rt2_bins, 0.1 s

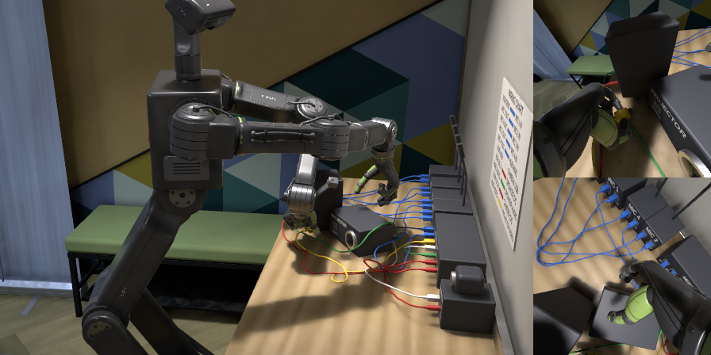R 526 139 118, -50 15 -85, 86 16 -48, 70, tips 15 5 124, 24 89 125, 6 89 125, -10 41 66, -21 39 60. L 351 90 30, 38 19 -90, 35 -93 -5, 8, tips 18 -30 107, 18 -62 109, 6 -45 62, -10 -43 56, -22 -42 51. Base. Camera 120 -1507 794, 6 94 -35, 100 -6 0

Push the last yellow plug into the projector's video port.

0 123 129 123 128 128 130 70 128 128 128 128 128 128 128 128 128 128 128 128 128 128 128 128 128 128 128 128 128 255 128 128 128 128 128 128 128 128 128 128 128 128 128 128 128 128 128 128
